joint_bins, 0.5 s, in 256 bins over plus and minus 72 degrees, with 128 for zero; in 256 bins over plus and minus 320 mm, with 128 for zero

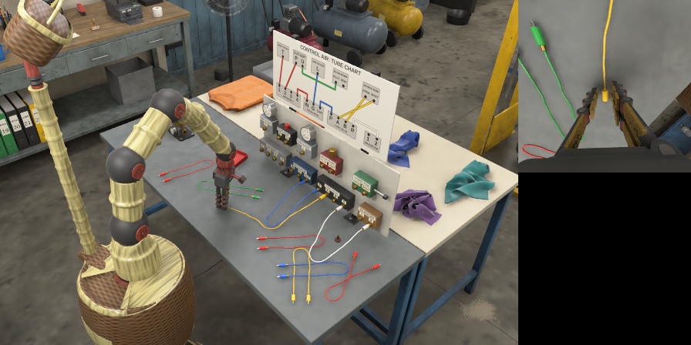R joints -3 10 41 96 10 35 -110, 525 54 26, -3 9 -100, -97 -26 0, 26. Torso joints 169. Base. Camera -584 -1046 1394, 61 50 -61, 62 -78 -2

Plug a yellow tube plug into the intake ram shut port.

128 128 128 128 128 128 128 51 128 128 128 128
